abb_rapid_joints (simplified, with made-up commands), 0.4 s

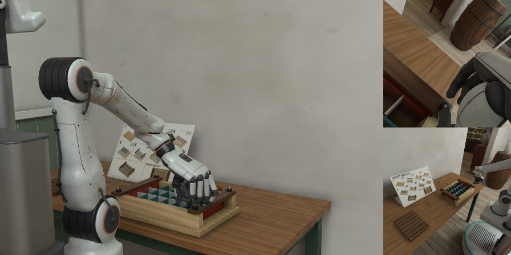R joints -10 -16 136 -66 78 90, 420 -84 94, 4 -3 -100, 15 -99 4, 12, tips 24 43 154, 25 91 157, 9 61 104, -14 57 90, -31 57 80. Torso joints 400. Base. Camera -652 -774 558, 83 54 -16, 54 -84 -2
MoveAbsJ [-9.7,-16.3,136.4,-65.8,78.4,90.3], v10, fine, tool0;
g_MoveTo 12.1;
Set_thumb [24.4,42.6,154.4];
Set_index [24.5,90.8,156.6];
Set_middle [8.8,61.4,103.9];
Set_ring [-13.8,57.3,89.9];
Set_little [-31.1,56.5,79.7];
Set_torso [400.2];
Set_base [0.0,0.0,0.0];

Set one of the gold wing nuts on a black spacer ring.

MoveAbsJ [-9.8,-19.2,132.1,-66.4,85.2,82.6], v150, fine, tool0;
Set_thumb [24.5,43.0,154.1];
Set_index [24.5,90.4,156.5];
Set_middle [9.1,61.4,105.1];
Set_ring [-13.7,57.3,93.9];
Set_little [-30.0,56.4,82.8];
Set_base [0.0,-0.1,0.0];
